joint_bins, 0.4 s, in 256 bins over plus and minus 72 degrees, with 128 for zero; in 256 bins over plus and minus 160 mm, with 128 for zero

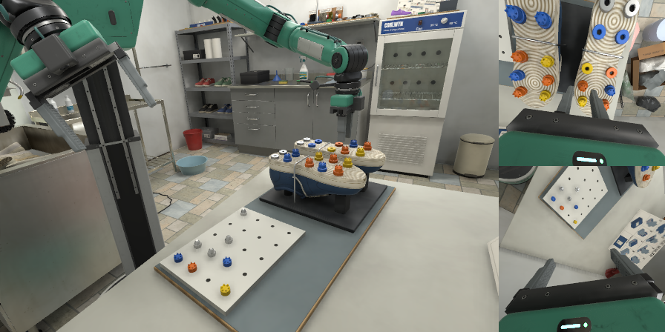R joints 24 5 -35 116 24 -102 60, 517 12 365, 31 36 -88, 15 90 42, 110. L joints -13 66 -4 94 64 -75 27, 410 602 204, 0 0 -100, -36 93 0, 32. Torso joints 901. Base. Camera 952 9 439, -82 42 -38, 48 88 -7

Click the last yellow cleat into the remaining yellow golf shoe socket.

128 128 128 128 128 128 128 255 148 115 111 139 114 114 146 75 128 128 128 128
